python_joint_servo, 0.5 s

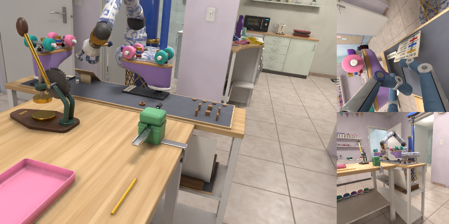R joints -10 52 -4 81 -31 88 -12, 484 -87 935, -49 -62 -62, 64 23 -73, 36, tips 0 29 102, 22 12 146, -22 13 146. Torso joints 541. Base. Camera 1672 651 1246, -90 -22 -39, -27 96 10
arm.servo_j([-0.173, 0.902, -0.078, 1.411, -0.540, 1.544, -0.207])
arm.gripper.move(0.036)
arm.move_thumb(0.000, 0.029, 0.102)
arm.move_index(0.022, 0.012, 0.146)
arm.move_middle(-0.022, 0.013, 0.146)
torso.move(0.541)
base.move(0.000, 0.000, 0.000)

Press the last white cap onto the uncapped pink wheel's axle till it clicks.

arm.servo_j([-0.012, 1.272, -0.029, 0.898, -0.466, 1.742, -0.516])
arm.move_index(0.021, 0.012, 0.146)
arm.move_middle(-0.021, 0.012, 0.146)
